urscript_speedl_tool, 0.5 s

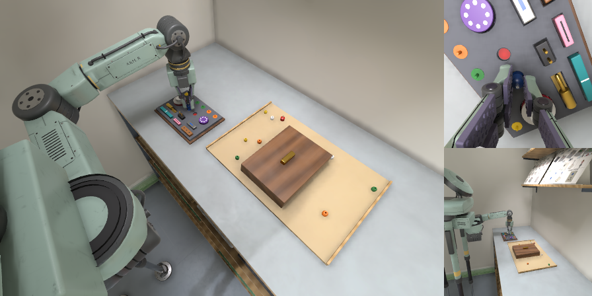R -141 534 586, 0 100 -1, -98 0 -22, 12. Base. Camera 587, -3 81 58, 100 3 0

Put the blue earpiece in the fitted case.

speedl(in_tool([-0.003, 0.001, 0.012, 0.02, -0.02, 0.00]), a=5)
rq_move(255)
set_base([0.000, 0.000, 0.000])
